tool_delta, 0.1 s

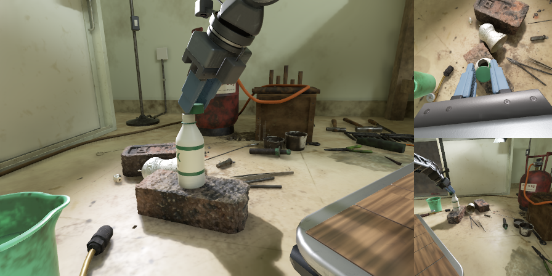R -25 52 434, -44 78 44, 71 0 70, 29. Camera 291, -1 27 96, 100 2 0

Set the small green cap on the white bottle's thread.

R507500507500500500494
